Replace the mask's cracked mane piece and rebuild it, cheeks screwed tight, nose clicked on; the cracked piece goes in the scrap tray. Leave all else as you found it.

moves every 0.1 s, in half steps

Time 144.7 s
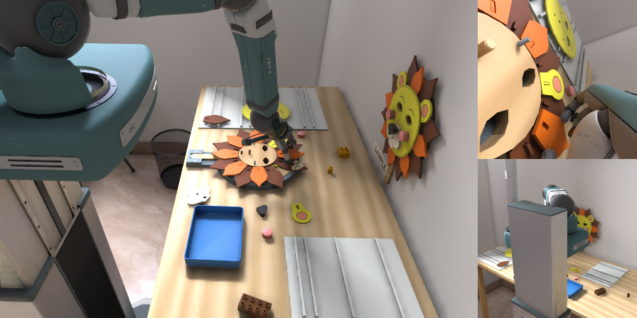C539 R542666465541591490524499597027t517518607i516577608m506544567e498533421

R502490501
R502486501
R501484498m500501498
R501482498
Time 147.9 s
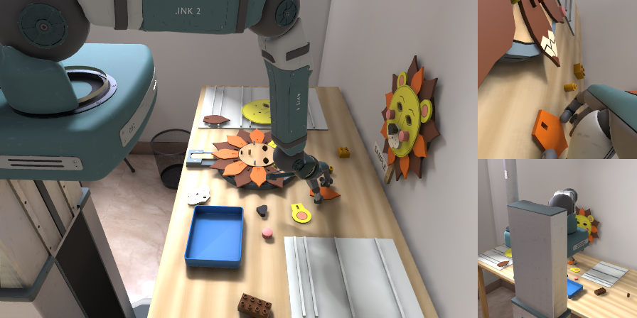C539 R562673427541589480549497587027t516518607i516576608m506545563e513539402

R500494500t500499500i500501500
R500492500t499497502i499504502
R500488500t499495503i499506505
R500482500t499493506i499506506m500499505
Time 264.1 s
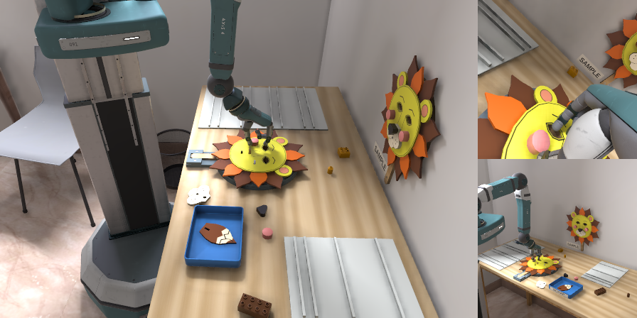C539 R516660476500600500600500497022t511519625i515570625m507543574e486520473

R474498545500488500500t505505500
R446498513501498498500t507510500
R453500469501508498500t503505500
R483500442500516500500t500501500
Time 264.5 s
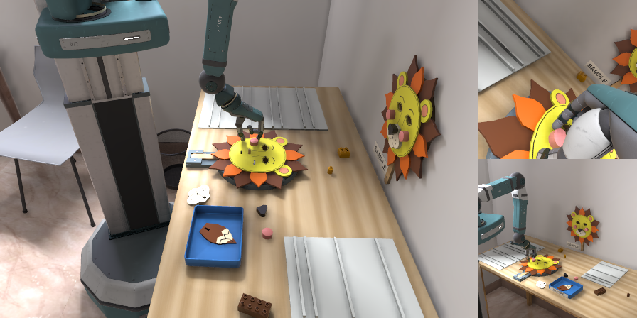C539 R509660479501600500600499500019t516524625i516574626m507543574e486520475

R525502452
R553500484i499493499
R546498528500492500500i500498499
R519498555500486500500
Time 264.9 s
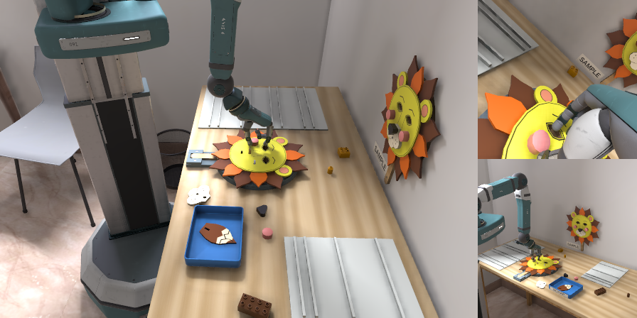C539 R516660476499600500600501497022t511519625i515570625m507543574e486520473

R491498532500492500500
R475498491501502498500t508509499
R478500478501506498500t505508499
R488500489t502504499
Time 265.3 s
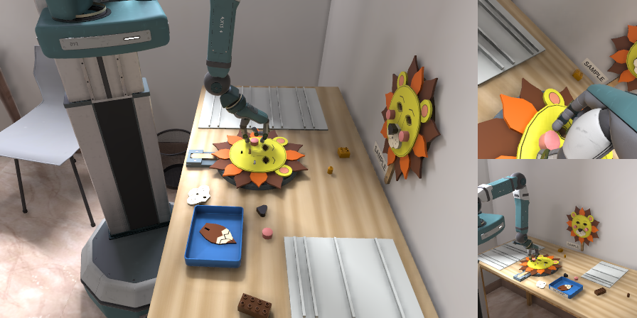C539 R513660477500600500600500499018t516524624i515570625m507543574e486520474

Rt499500500
hold
R500498500
R501490498
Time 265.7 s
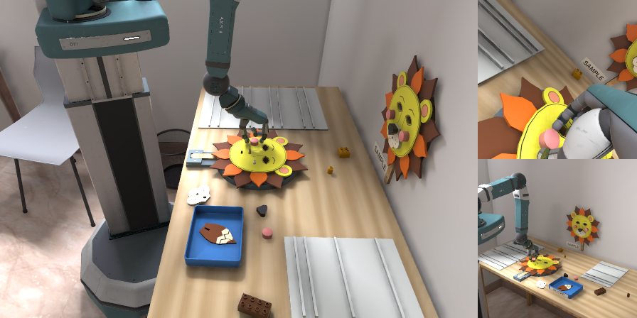C539 R513660477500600500600500498017t515524624i515570625m507543574e486519474

R500482500t500499500
R498472499
R498470499
R500478500
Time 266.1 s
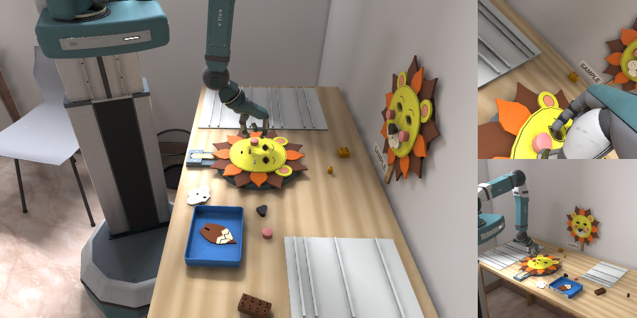C539 R513655477500600500600500498018t515523624i515570625m507543574e485514474

hold
hold
hold
R507494479500504500500t500495500i500505500
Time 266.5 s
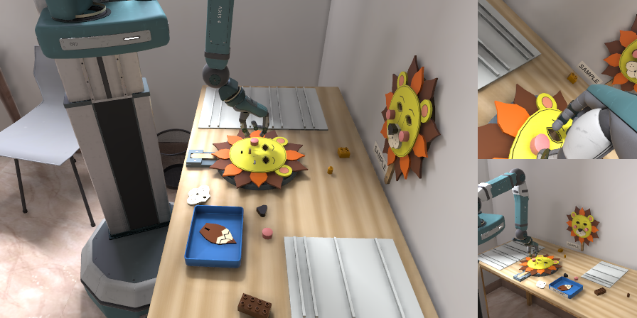C539 R513654477500600500600500498018t515523624i515570625m507543574e484513474

R518490457500510500500
R527492433500516500500
R528498415500520500500
R527498400500522500500
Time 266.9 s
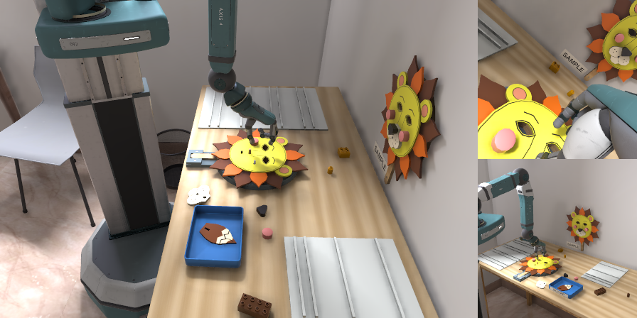C539 R518653463500600500599500486025t515519624i515575625m507543574e483512465

R525500392500524500500
R521500390500524500500
R515500389500524500500
R509498388500524500500
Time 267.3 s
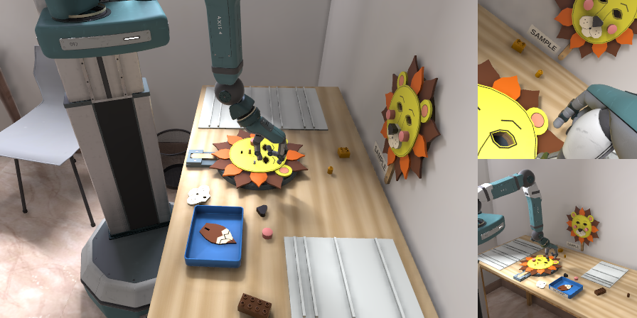C539 R522653444500600501596500471025t515519624i515575625m507543574e481513452

R503500386498522499500
R498500386498522499500
R494500386500522500500
R488498387500522500500
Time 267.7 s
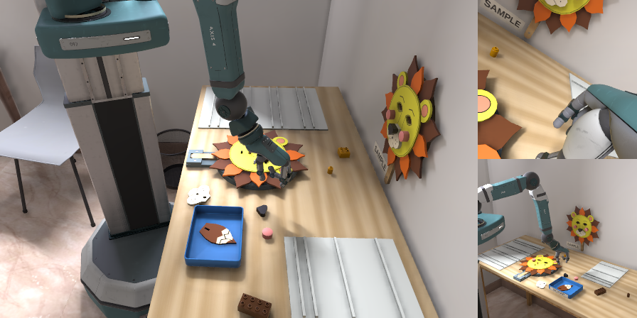C539 R523653418500600501589500454025t515519624i515575625m507543574e476515439

R483500389500522500500
R478500389498520499500
R474504396498520499500
R478520418500516500500
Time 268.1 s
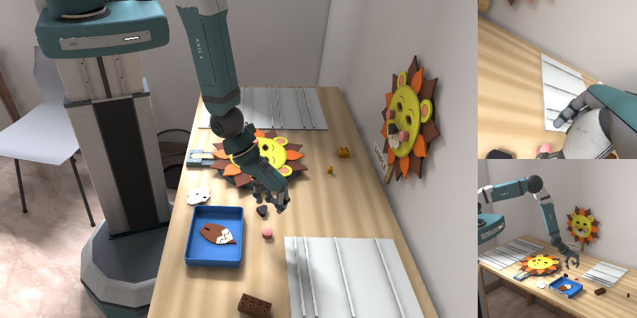C539 R519654397500600500581500441025t515519624i515575625m507543574e471517428

R482538446500510500500
R490548473
R494544490
R499526497
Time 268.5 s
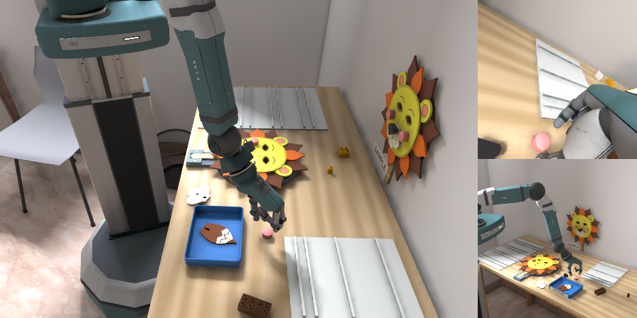C539 R517663392500600500579500439025t515519624i515575625m507543574e469526423

R498510499
R498500499500500500500
hold
hold
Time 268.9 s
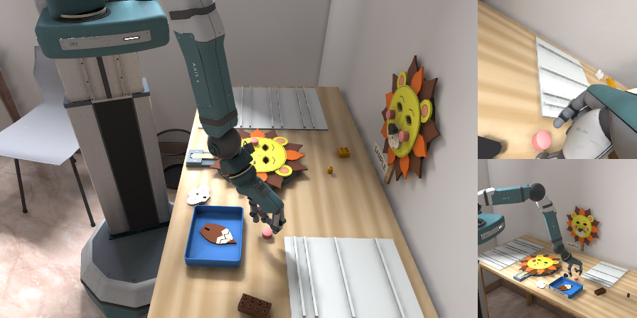C539 R517663391500600500579500439025t515519624i515575625m507543574e469527423

R506514497
R510526494
R507530495
R504522498
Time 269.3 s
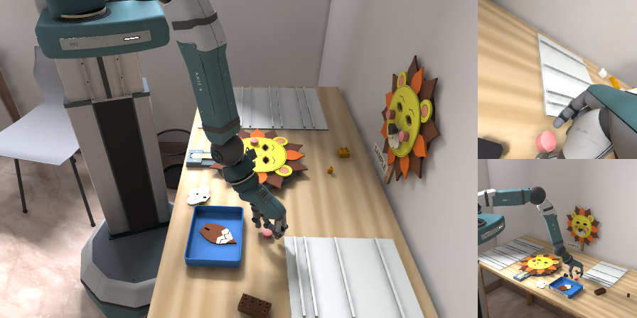C539 R519668391500600500579501439025t515519624i515575625m507543574e470532423

R500512500
R500504500
hold
hold
Rt500505500i500496500
